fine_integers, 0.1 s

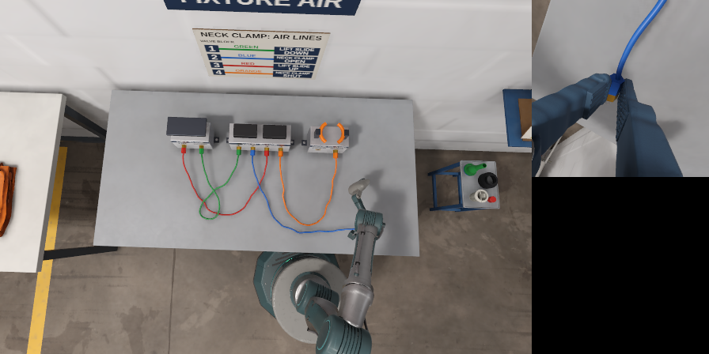R 238 -288 60, -6 -28 -96, 99 7 -8, 13. Base. Camera 332 99 1310, 16 -6 -99, -33 -95 0
23819,-28807,6047,20079,21831,-3780,1343,0,0,0

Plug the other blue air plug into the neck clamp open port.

27084,-27364,7927,18233,23161,-3384,0,-3,2,0
